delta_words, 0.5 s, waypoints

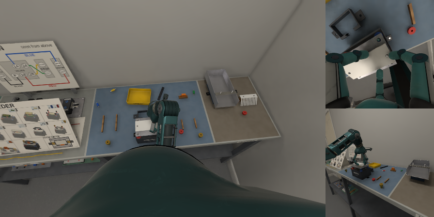R -23 699 334, -1 100 -1, 59 0 -81, 55, tips 0 -37 145, 28 16 144, -33 19 146. Base. Camera 1688, 0 86 52, 100 0 0

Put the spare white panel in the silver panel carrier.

R down 6 tipaway 0 close 15t500504499i500500500m503496498 B500500500
